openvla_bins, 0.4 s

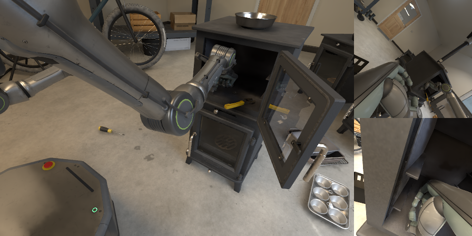R 178 -131 892, -14 67 73, 60 -53 60, 5, tips 21 38 127, 22 70 130, 8 53 83, -12 49 74, -26 48 67. L -228 -227 836, 81 37 -46, -59 46 -67, 19, tips 20 -30 128, 20 -82 130, 7 -51 88, -12 -48 78, -26 -47 71. Camera 921, 3 -81 -59

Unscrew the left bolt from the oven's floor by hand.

128 128 128 128 128 128 0 127 134 127 129 122 126 128 128 128 128 128 128 128 128 128 128 128 128 128 128 128 44 128 128 128 128 128 128 128 128 128 128 128 128 128 128 128
